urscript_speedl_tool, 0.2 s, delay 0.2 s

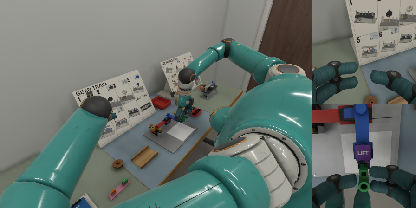R 131 490 673, 0 100 0, 65 0 76, 16, tips 0 -18 130, 12 15 131, -12 16 131. L -224 357 478, -33 65 68, 90 0 44, 17, tips 0 18 129, 12 -17 131, -12 -16 130. Base. Camera 589, -1 51 86, 100 2 0

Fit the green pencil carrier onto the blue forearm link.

speedl(in_tool([0.000, 0.000, 0.000, 0.00, 0.00, 0.00]), a=5) # right
rq_move(243) # right
set_thumb([0.000, 0.011, 0.001]) # right
set_index([0.000, 0.010, 0.001]) # right
set_middle([0.000, -0.014, 0.000]) # right
speedl(in_tool([0.000, 0.000, 0.000, 0.00, 0.00, 0.00]), a=5) # left
rq_move(220) # left
set_thumb([0.000, 0.000, 0.000]) # left
set_index([0.000, 0.000, 0.000]) # left
set_middle([0.000, 0.000, 0.000]) # left
set_base([0.000, 0.000, 0.00])
